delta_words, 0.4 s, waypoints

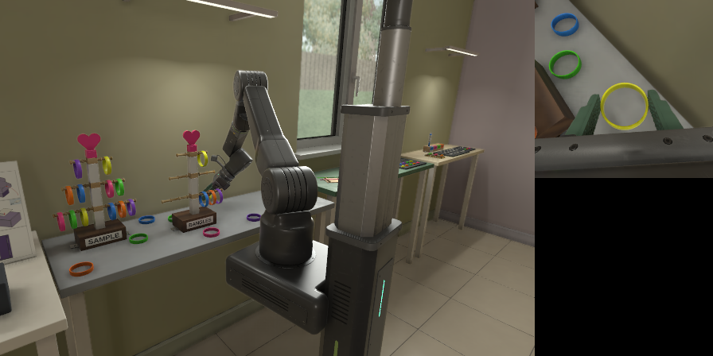R -260 453 1332, -71 70 -5, -9 -2 100, 60. Base. Camera 522, 1 27 96, 100 -3 0

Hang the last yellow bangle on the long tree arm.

R left 85 up 104 near 43 tipaway 11 ccw 3 tipright 23 close 5 B500500500
